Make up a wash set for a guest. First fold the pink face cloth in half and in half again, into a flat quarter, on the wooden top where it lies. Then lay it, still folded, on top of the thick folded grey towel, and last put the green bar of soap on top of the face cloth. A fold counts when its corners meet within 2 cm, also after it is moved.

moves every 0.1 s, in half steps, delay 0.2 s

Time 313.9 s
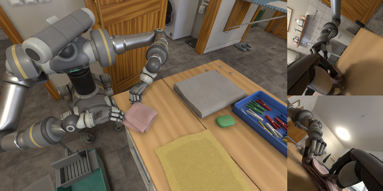C548 R475633333581556517555417511000t513535603i518546605m503545604r489541602l477543592e352642307 L491638355502592460581522554010t513477605i513445605m505464561r492466554l482467549e524603459

R495502496t500501499i499498499l500499500
R494502495t500499500i500499500
R494502498t500499501
R494502498t501499501
R494502495t500497501i500503500m500502501r500505500l500507500
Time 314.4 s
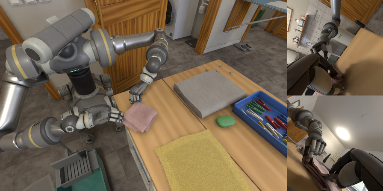C548 R474633333581556517555417511000t512535603i517544605m503544604r489540602l477542592e351641307 L491638355502592460581522554010t513477605i513445605m505464561r492466554l482467549e524603459

hold
Rr500505500
Rm500501500r500503500
Rt500499500i500501500m500502500r500503500l500502500
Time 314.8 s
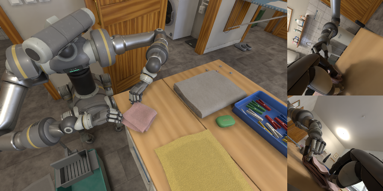C548 R473634332581556517555417511002t512532604i518547605m503546605r489545602l477548592e350640307 L491638355502592460581522554010t513477605i513445605m505464561r492466554l482467549e524603459

R502500501500496500500t500495500i500504500m500505500r500506500l500505500
R502498501500490500500t500499500i500501500m500502500r500502500l500501500
R503500500500488500500t500496500i500504500m500504500r500504500l500503500
R504502501500490500500t500499500i500501500m500501500r500501500l500501500
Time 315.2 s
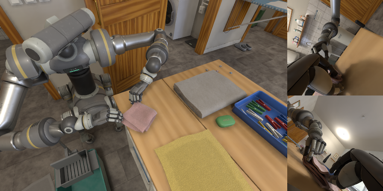C548 R474634332581556519555417512007t512529604i518549605m503549605r489550602l477552592e350636304 L491638355502592460581522554010t513477605i513445605m505464561r492466554l482467549e524603459

R506502502t500495500i500505500m500504500r500504500l500505500
R509502505500498500500t501498500i500502500m500501500r500501500l500502500
R509500507t501496500i500504500m500504500r500504500l500504500
R511500509t500494500i500506500m500506500r500506500l500506500
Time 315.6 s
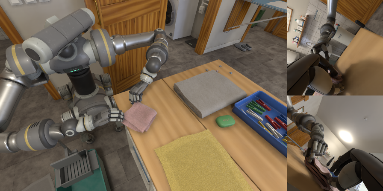C548 R475634333580556523554417516014t512526604i518553605m503552605r489553602l477555592e352630301 L491638355502592460581522554010t513477605i513445605m505464561r492466554l482467549e524603459

R509498507
R508500506
R506500505
R506500505
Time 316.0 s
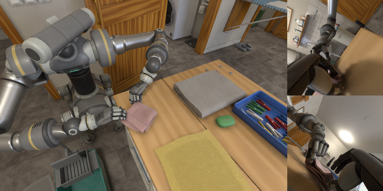C548 R477634334579556523554417516025t512521604i518558605m503558605r489558602l477560592e354632302 L491638355502592460581522554010t513477605i513445605m505464561r492466554l482467549e524603459

R506498502
hold
R500500500
hold
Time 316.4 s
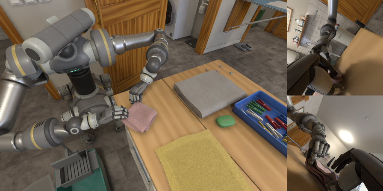C548 R478634335579556523554417516026t512520604i518559605m503559605r489559602l477561592e356633302 L491638355502592460581522554010t513477605i513445605m505464561r492466554l482467549e524603459

R500500500
hold
R503500500
R506500499t500501500m500499500r500499500l500499500
R506498499r500498500l500498500
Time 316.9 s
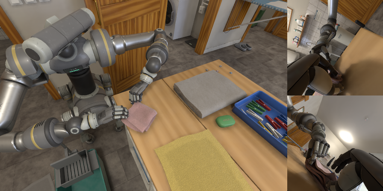C548 R478634335579556523554417516026t512520604i518559605m503559605r489559602l477561592e356633302 L491638355502592460581522554010t513477605i513445605m505464561r492466554l482467549e524603459

R503494500t501506499i500498500m500498500r500495500l500495500
R501492498t500502500i500499500r500499500l500498500
R501494498i500501500r500499500l500498500
R500496500t500504500i500498500m500498500r500497500l500497500
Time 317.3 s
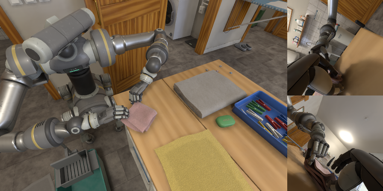C548 R479633335579556523554417516021t513523604i518558605m503557605r489555602l476557592e356632302 L491638355502592460581522554010t513477605i513445605m505464561r492466554l482467549e524603459

Rt500501500i500499500r500499500l500500499
R498498499i500500501m500499500r500499500l501500500
Rt500504499i500498500m500498500r500497500l500497500
Rt500499500i500498500m501500500r500501500l500501500
